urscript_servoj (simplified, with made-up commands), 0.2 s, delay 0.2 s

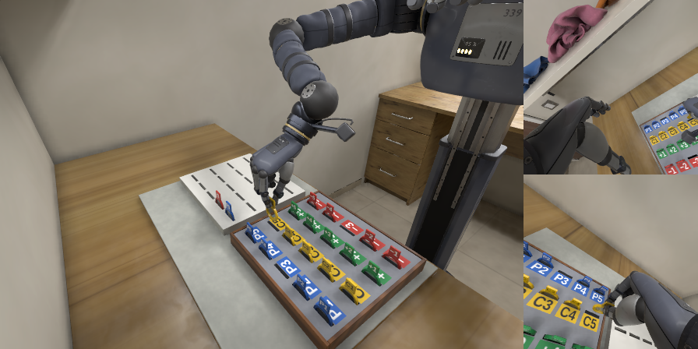R joints 79 34 -99 95 37 -69 87, 619 -140 973, 6 -1 -100, 98 -18 6, 0, tips 15 41 125, 17 55 126, 6 45 64, -10 42 58, -22 41 52. L joints 102 25 -66 90 67 -102 58, 581 83 1328, 0 0 -100, -100 0 0, 96, tips 15 12 123, 21 -106 124, 4 -106 125, -13 -107 122, -28 -104 102. Torso joints 799. Base. Camera 917 211 1325, -52 -67 -53, -78 63 -3
right: servoj([1.3742, 0.5942, -1.7241, 1.6578, 0.6500, -1.1980, 1.5184])
right: rq_move(255)
right: set_thumb([0.015, 0.041, 0.125])
right: set_index([0.017, 0.055, 0.126])
right: set_middle([0.006, 0.045, 0.064])
right: set_ring([-0.010, 0.042, 0.058])
right: set_little([-0.022, 0.041, 0.052])
left: servoj([1.7859, 0.4299, -1.1560, 1.5697, 1.1730, -1.7802, 1.0162])
left: rq_move(0)
left: set_thumb([0.015, 0.012, 0.123])
left: set_index([0.021, -0.106, 0.124])
left: set_middle([0.004, -0.106, 0.125])
left: set_ring([-0.013, -0.107, 0.122])
left: set_little([-0.028, -0.104, 0.102])
set_torso([0.799])
set_base([0.000, 0.000, 0.0000])

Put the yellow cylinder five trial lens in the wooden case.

right: servoj([1.3477, 0.5857, -1.7281, 1.6388, 0.6249, -1.1794, 1.5279])
right: set_thumb([0.016, 0.049, 0.122])
right: set_index([0.018, 0.046, 0.123])
right: set_middle([0.006, 0.045, 0.065])
right: set_ring([-0.011, 0.042, 0.058])
set_base([0.000, 0.000, -0.0001])
